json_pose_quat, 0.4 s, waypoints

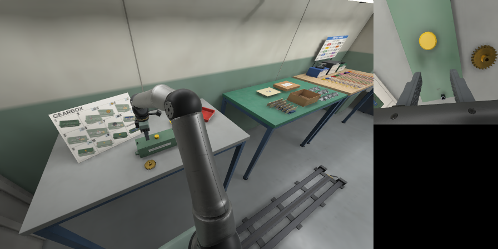R 620 69 122, 0 0 -100, -99 15 0, 44. Base. Camera 10 112 650, 70 -35 -62, -45 -90 0
{"arm": {"position": [0.620, 0.069, 0.122], "rotation": [0.003, -0.654, 0.757, 0.001], "gripper": 0.044}, "base": [0.000, 0.000, 0.000]}

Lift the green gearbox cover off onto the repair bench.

{"arm": {"position": [0.620, 0.036, 0.121], "rotation": [-0.001, -0.278, 0.961, -0.001]}}
